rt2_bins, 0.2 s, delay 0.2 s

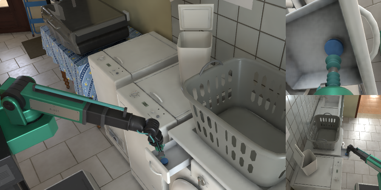R 517 -459 815, 15 -15 -98, -98 11 -17, 40. Camera 5 -1280 1949, 38 70 -61, 84 -54 -10

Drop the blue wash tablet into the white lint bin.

0 129 128 119 128 128 128 255
